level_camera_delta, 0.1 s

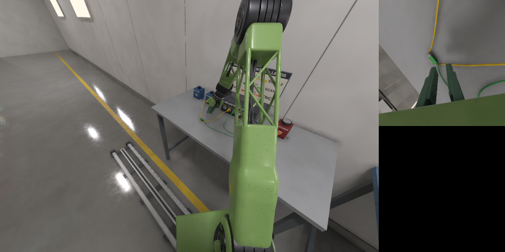R 154 585 817, -33 94 5, 88 29 37, 20. Base. Head -7 41. Camera 654, 0 66 75, 100 0 0

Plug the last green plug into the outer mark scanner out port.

R481504499506489514500 B500500500
